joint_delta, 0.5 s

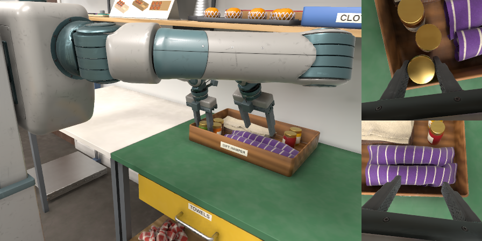R joints 95 63 -110 119 54 -64 -107, 635 -377 145, 50 -6 -86, -12 -99 0, 90. L joints 80 -1 -98 77 66 -76 -102, 660 -123 56, 27 -2 -96, -7 -100 0, 51. Torso joints 714. Base. Camera -284 -737 529, 73 58 -36, 63 -78 3

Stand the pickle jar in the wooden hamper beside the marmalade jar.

R500500500500501500500500 L487497490489489515500494 B500500500
